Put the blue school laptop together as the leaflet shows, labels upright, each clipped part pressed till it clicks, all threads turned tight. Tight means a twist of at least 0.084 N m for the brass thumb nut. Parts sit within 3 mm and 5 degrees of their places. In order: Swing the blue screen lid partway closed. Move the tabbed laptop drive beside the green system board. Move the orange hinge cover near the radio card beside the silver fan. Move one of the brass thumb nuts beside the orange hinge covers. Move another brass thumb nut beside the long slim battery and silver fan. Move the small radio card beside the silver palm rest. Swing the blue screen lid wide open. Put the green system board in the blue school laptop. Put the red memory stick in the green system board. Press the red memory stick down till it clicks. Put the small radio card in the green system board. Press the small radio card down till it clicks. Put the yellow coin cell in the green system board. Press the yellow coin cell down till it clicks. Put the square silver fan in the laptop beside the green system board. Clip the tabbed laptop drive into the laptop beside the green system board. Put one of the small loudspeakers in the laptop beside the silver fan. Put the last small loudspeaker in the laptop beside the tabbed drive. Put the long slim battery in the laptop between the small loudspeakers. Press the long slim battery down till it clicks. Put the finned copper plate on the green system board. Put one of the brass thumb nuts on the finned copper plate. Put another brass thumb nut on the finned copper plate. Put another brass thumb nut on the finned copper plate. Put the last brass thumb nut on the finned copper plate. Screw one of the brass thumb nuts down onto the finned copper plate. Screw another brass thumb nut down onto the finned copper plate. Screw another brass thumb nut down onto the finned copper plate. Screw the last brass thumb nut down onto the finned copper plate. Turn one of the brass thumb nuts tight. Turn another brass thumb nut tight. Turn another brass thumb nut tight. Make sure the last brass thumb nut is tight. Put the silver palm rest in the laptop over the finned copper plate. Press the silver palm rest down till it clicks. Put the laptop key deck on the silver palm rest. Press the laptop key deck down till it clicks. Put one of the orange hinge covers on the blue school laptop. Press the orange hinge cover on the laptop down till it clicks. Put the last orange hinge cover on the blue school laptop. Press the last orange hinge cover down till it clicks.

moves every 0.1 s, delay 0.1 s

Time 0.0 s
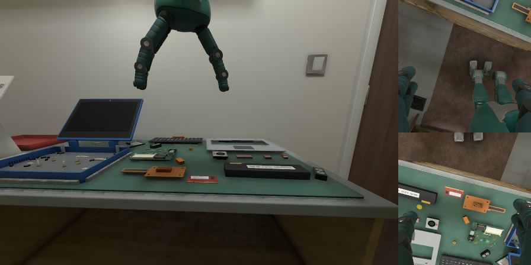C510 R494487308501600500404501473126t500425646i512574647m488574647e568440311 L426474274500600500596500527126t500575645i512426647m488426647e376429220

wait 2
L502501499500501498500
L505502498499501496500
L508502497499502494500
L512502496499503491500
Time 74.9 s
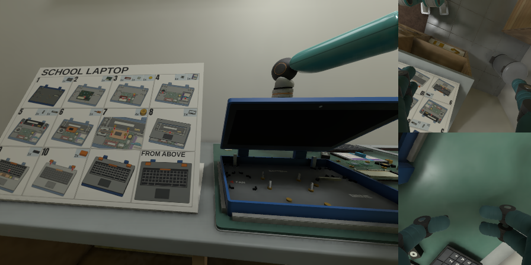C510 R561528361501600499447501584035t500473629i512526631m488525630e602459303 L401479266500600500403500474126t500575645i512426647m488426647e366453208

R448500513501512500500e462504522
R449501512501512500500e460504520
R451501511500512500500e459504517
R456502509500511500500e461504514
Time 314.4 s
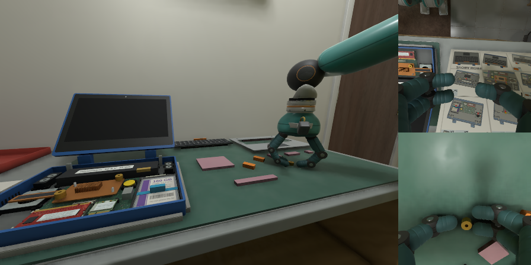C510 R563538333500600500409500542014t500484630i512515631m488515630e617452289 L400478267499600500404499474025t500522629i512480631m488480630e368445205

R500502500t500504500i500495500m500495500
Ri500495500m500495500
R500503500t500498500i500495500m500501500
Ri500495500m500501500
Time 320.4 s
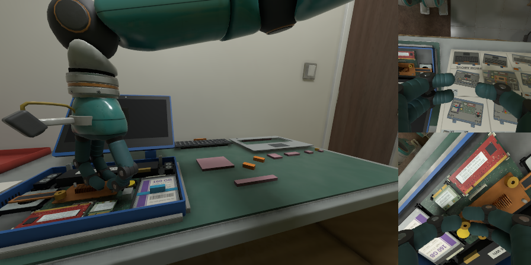C510 R463532297500600501409500542004t500488629i512506629m488511631e534455311 L400478267499600500404499474025t500522629i512480631m488480630e368445205

R500500500500500500500
hold
R500502501502500499500t500502499
R500504501504500498500
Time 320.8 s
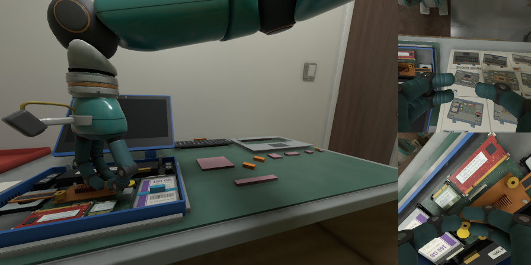C510 R463532297501600501409500542004t500488629i512506629m488511631e533455311 L400478267499600500404499474025t500522629i512480631m488480630e368445205

R499504500
R499503500502500500500
R500503501501500500500
R501502500
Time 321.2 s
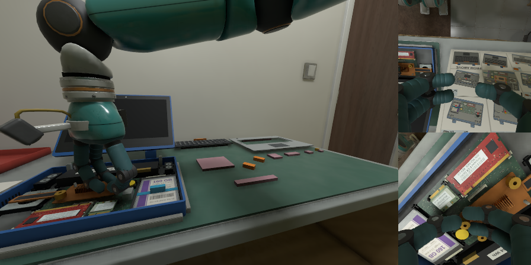C510 R463533297502600505409500542004t500488629i512506629m488511631e532455310 L400478267499600500404499474025t500522629i512480631m488480630e368445205

hold
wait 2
Rt500501500m500498499
Rt500499500m500499500
Rt500498500i500502500m500502500
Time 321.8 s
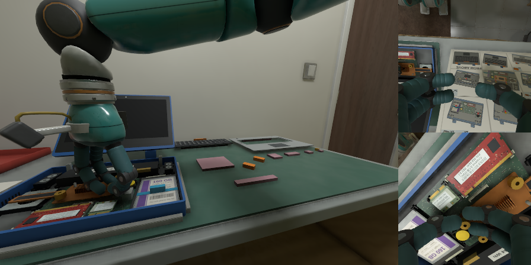C510 R463534297502600505409500542004t500488629i512506629m488511631e532455310 L400478267499600500404499474025t500522629i512480631m488480630e368445205

Rt500497500i500503500m500503500
Rt500496500i500505500m500504500
Ri500506501
Rt500499500i500506501
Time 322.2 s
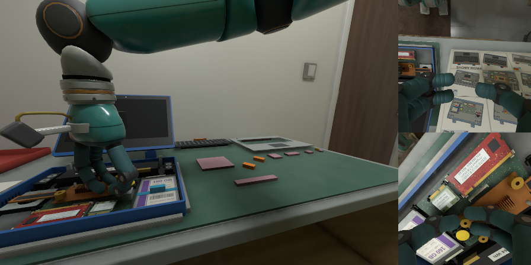C510 R463534297502600505409500542011t500484630i512509629m488515631e532455310 L400478267499600500404499474025t500522629i512480631m488480630e368445205

Ri500505501
hold
Rm500500499
Ri500501500
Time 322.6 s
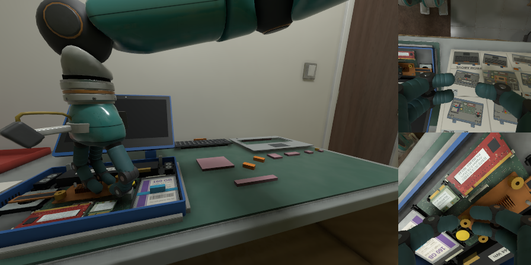C510 R463534297502600505409500542015t500484630i512515630m488516630e532455310 L400478267499600500404499474025t500522629i512480631m488480630e368445205

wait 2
R500495500
R500489500
R500487500
R500489500
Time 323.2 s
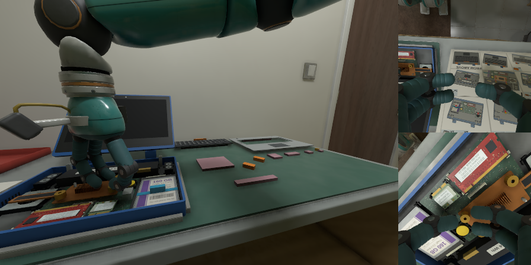C510 R463530297502600505409500542015t500484630i512515630m488516630e532453310 L400478267499600500404499474025t500522629i512480631m488480630e368445205

R499493500
hold
hold
hold
R507495503500503500500t500498500i500502500m500501500
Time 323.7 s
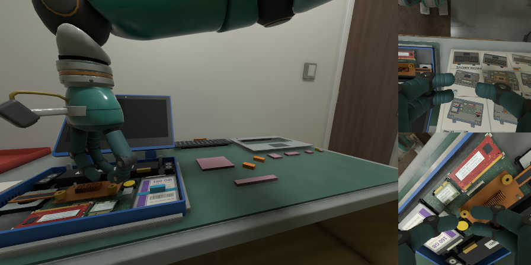C510 R463528297502600505409500542015t500484630i512515630m488516630e532452310 L400478267499600500404499474025t500522629i512480631m488480630e368445205

R515488507500507500500
R524483511500511501500m500501500
R531480514499514501500e534484504
R536478517499517501500e539481502
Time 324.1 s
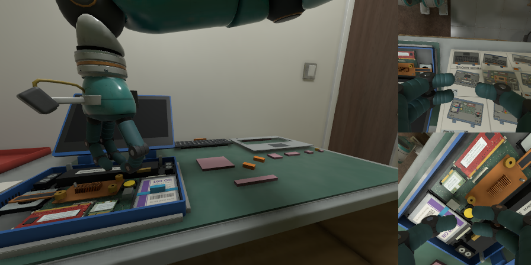C510 R471523301502600505415499553018t500482630i512517630m488517631e543447312 L400478267500600500404499474025t500522629i512480631m488480630e368445205

R538476518500518501500
R539475519500519500500
R539476518499519500500
R539476518499518501500
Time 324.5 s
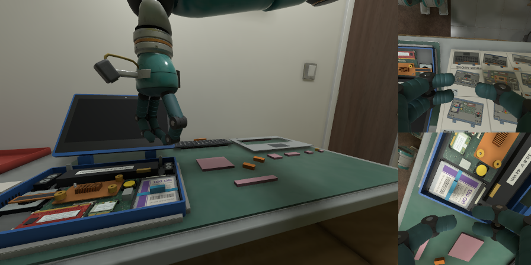C510 R487512309502600504433498574018t500482630i512517630m488517631e562441311 L400478267500600500404499474025t500522629i512480631m488480630e368445205

R539475519500518501500
R540475519500518500500e538488488
R540476518500518500500e535488486
R539476518499519500500
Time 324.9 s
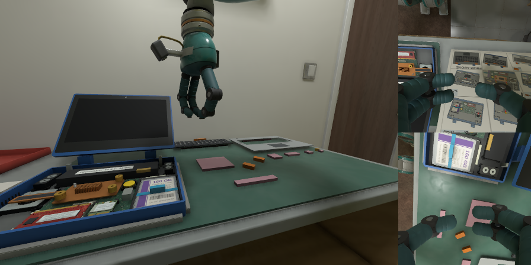C510 R504501317501600503456497590018t500482630i512517631m488517631e580436307 L400478267500600500404499474025t500522629i512480631m488480630e368445205

R539476518499519500500
R539476519500518500500
R539477519500518500500
R539480518500518500500
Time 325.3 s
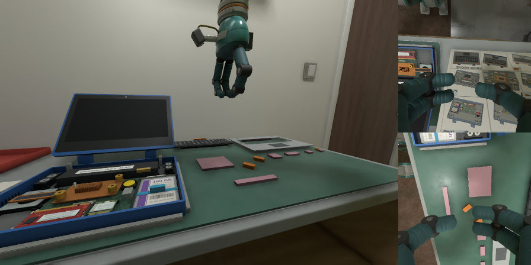C510 R519492324501600503479498598018t500482630i512517631m488517631e590435302 L400478267500600500404499474025t500522629i512480631m488480630e368445205

R539485518500518500500e523498485
R540493518500519500500e521500486
R540501518500519500500
R540509519500518500500
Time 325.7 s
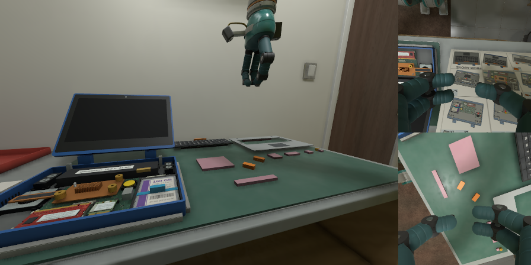C510 R539486334501600502511498599018t500482630i512517631m488517631e603435294 L400478267500600500404499474025t500522629i512480631m488480630e368445205

R540515519500518500500
R540520518500519500500
R540523518500518500500
R539525518500518500500
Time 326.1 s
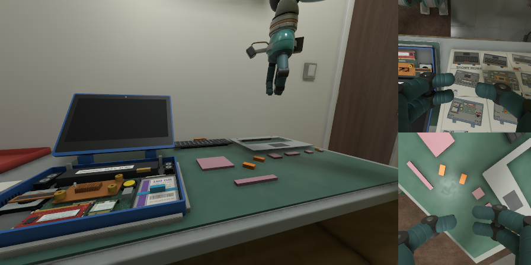C510 R556493342501600501539499592018t500482630i512517630m488517631e611441290 L400478267500600500404499474025t500522629i512480631m488480630e368445205

R540525518500519500500e510506493
R540524518500518500500
R539523518500518500500
R539525518500518500500
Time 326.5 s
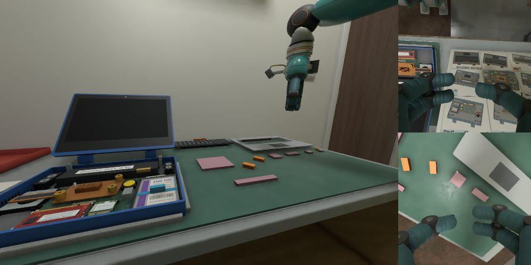C510 R573503350500600500563500578018t500482630i512517630m488517631e615444288 L400478267499600500404499474025t500522629i512480631m488480630e368445205

R540525518500518500500
R540524517500519500500
R540524517501519499500
R539524518501518499500
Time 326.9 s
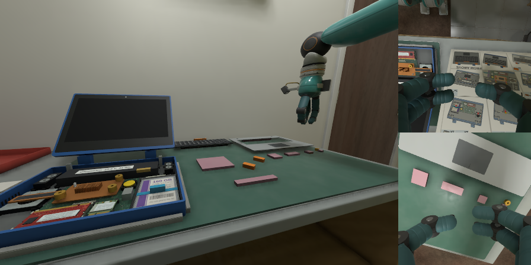C510 R588513357500600499580501560018t500482630i512517630m488517631e616447289 L400478267499600500404499474025t500522629i512480631m488480630e368445205

R539524518500518500500
R537523517500517500500e491510512
R534523515501515499500
R522520510501510499500
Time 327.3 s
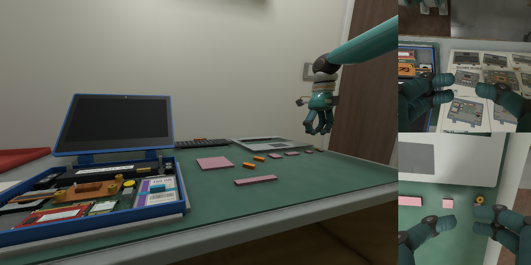C510 R607525366500600499594501533018t500482630i512517630m488517631e612454294 L400478267499600500404499474025t500522629i512480631m488480630e368445205

R510518504500505500500
R503510502
hold
R500500500
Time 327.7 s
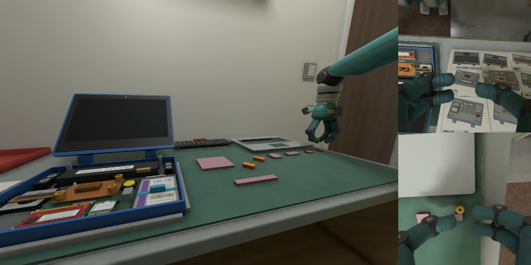C510 R611531369500600499596501526018t500482630i512517630m488517631e611457296 L400478267499600500404499474025t500522629i512480631m488480630e368445205

hold
R500501500
R497504501
R494507502
R493508502
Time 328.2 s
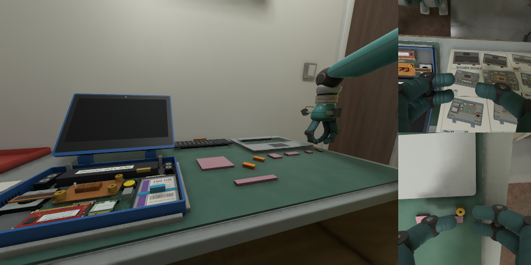C510 R610533369500600499596501526018t500482630i512517630m488517631e610457297 L400478267499600500404499474025t500522629i512480631m488480630e368445205

R493507502501500500500
R496504501
hold
hold
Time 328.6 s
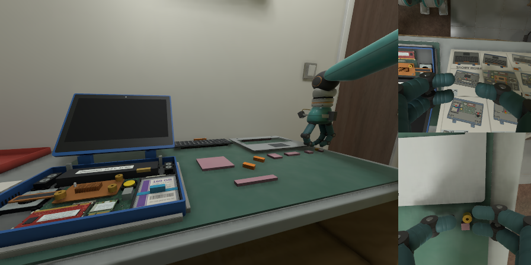C510 R608535369500600500596500526018t500482630i512517630m488517631e610458297 L400478267499600500404499474025t500522629i512480631m488480630e368445205

R500501500
R500504500
R500505500
R500505500
R500505500
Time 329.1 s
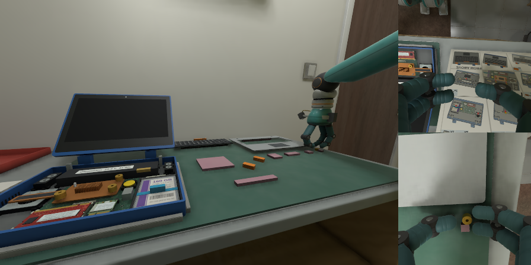C510 R608536369500600500596500526018t500482630i512517630m488517631e610459297 L400478267499600500404499474025t500522629i512480631m488480630e368445205

R500505500
R500505500
R500505500
R500505500499500499500
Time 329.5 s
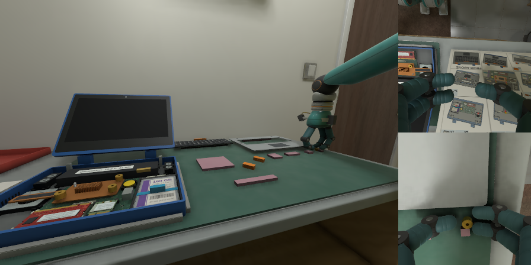C510 R608539369500600500596500526018t500482630i512517630m488517631e610460298 L400478267499600500404499474025t500522629i512480631m488480630e368445205

R500500500500500500500
R500500500500500500500
hold
R500500500
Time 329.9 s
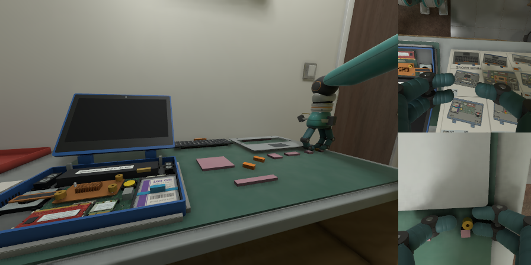C510 R608539369500600500596500526018t500482629i512517630m488517630e610460298 L400478267499600500404499474025t500522629i512480631m488480630e368445205

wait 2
Rt500503500i500498500m500498500
Rt500505500i500495500m500495500
Rt500505500
Rt500504500i500495500m500495500
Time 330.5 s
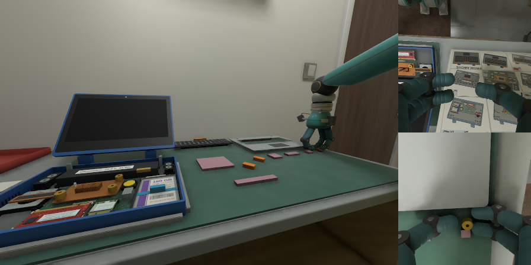C510 R608539369500600500596500526012t500485629i512514630m488514630e610460298 L400478267499600500404499474025t500522629i512480631m488480630e368445205

Rt500503500i500495500m500498500
Rt500503500i500495500m500501500
R500501500t500498500i500495500m500501500
R500502500i500495500
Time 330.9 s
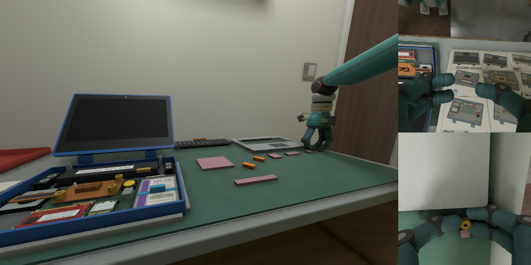C510 R608539369500600500596500526006t500488630i512509631m488513631e610460298 L400478267499600500404499474025t500522629i512480631m488480630e368445205

Rt500500499i500500499m500498500
R500502500t500503499i500500499m500497499
Rt500504499i500500499
hold
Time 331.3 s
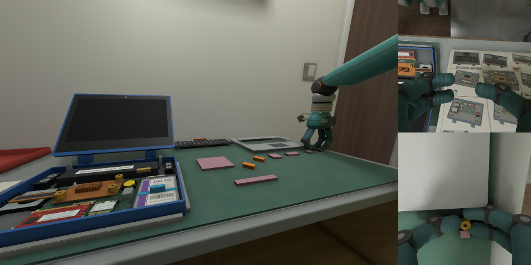C510 R608539369500600500597500526005t500488629i512507630m488512630e610460298 L400478267499600500404499474025t500522629i512480631m488480630e368445205

Rm500497499
hold
hold
R500492500500499500500
R498484499500497500500
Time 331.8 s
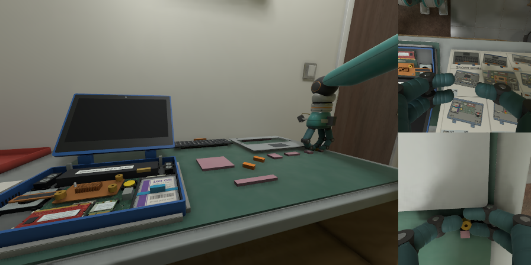C510 R608538369500600499596500527004t500489629i512507629m488513630e610459298 L400478267499600500404499474025t500522629i512480631m488480630e368445205

R490477496500490500500
R481476492500481500500
R472483489499471500500t500501499m500497499
R466493487499464500500
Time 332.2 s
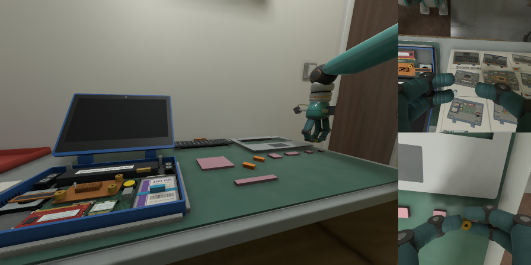C510 R601529366500600500585500552004t500489629i512506629m488513631e613454294 L400478267499600500404499474025t500522629i512480631m488480630e368445205

R464498486499461500500
R463500486499461501500e500494498
R463501486499461501500
R463500486500461500500t500502499
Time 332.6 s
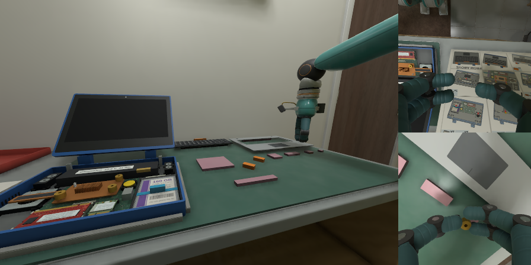C510 R585528359500600499541500591004t500488629i512506629m488512631e613452293 L400478267499600500404499474025t500522629i512480631m488480630e368445205

R463500485500460500500m500497499
R464500485499460501500t500503499i500499500
R463501485499461501500e493498506
R463501486499461500500m500496498e491497507
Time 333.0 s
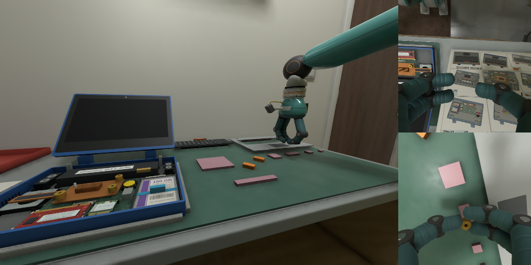C510 R571528353500600499489501599004t500489629i512506629m488513631e612452294 L400478267499600500404499474025t500522629i512480631m488480630e368445205

R463500486500461500500e491500508
R463500485499461500500t500502499e490499508
R463500485499461501500
R463500486499460501500
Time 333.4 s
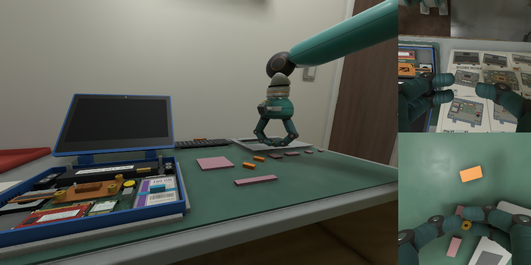C510 R553528346500600499429501570003t500489629i512506629m488513631e607451298 L400478267499600500404499474025t500522629i512480631m488480630e368445205

R463500486500460500500i500501500m500497498
R463500485500461500500
R462500485499461501500e481501513
R462500485499461501500m500497499e478499513
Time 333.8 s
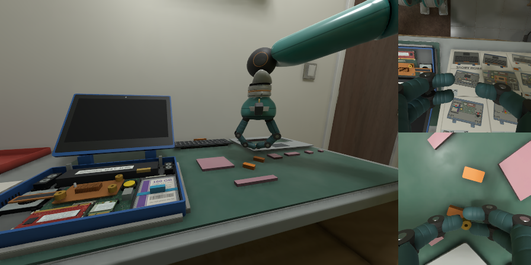C510 R537528339500600499401500517004t500489629i512506629m488513631e599452303 L400478267499600500404499474025t500522629i512480631m488480630e368445205

R458500483500461501500e474499514
R454500481500463501500
R452500481500469500500
R451500481500476500500
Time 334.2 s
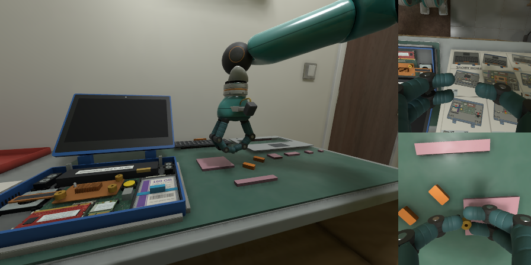C510 R517528331500600499407500463004t500489629i512506629m488513631e587453310 L400478267499600500404499474025t500522629i512480631m488480630e368445205

R450500480500485501500
R449500480500492501500e459499510
R450500480
R450500479
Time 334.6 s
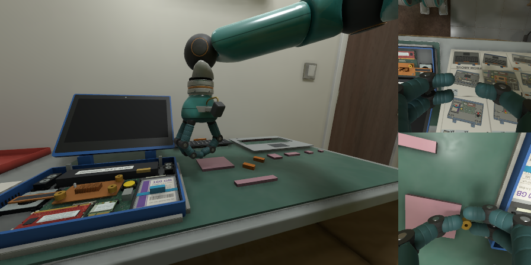C510 R495529322500600499414500449004t500489629i512507629m488513631e568454314 L400478267499600500404499474025t500522629i512480631m488480630e368445205

R450500479
R450500480e453502500
R450500480e451499496
R451500480
